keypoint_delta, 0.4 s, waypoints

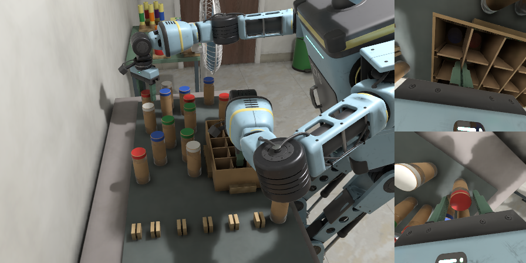R -216 639 1153, -1 100 0, -77 -1 64, 58. L 109 673 786, 0 100 0, -9 0 100, 2. Base. Camera 752, -2 58 81, 100 3 0

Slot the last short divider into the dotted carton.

R499501500 L498502499500500496499500505
